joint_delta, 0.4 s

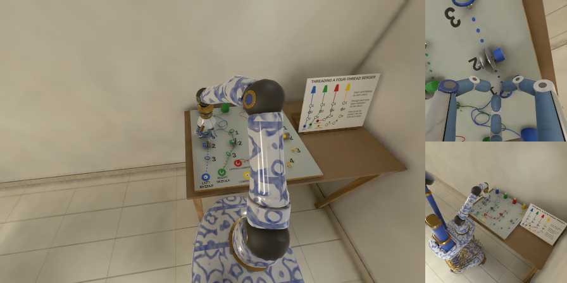R joints 7 41 29 90 -25 55 -5, 565 107 819, 1 -2 -100, 82 58 -1, 22, tips 0 -19 132, 17 10 133, -16 9 133. Torso joints 437. Base. Head -6 51. Camera 15 142 1455, 62 -7 -78, -11 -99 0

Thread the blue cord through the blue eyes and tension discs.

R441506487482421537446499t500500500i500500500m501499500 B500500500 E501500
